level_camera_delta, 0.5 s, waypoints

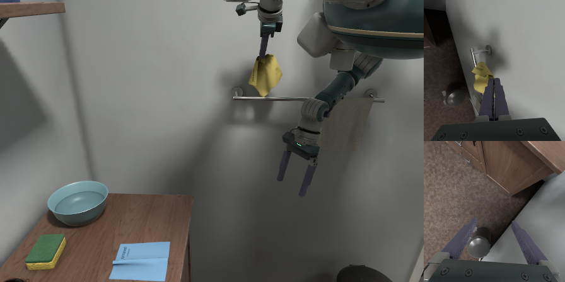R 237 499 757, -19 98 -10, -51 -1 86, 80. L 165 165 1014, 2 83 55, 9 -55 83, 2. Camera 1442, 0 43 90, 100 -1 0

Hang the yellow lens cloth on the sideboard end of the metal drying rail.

R500500500500500500500 L524564536504495496503
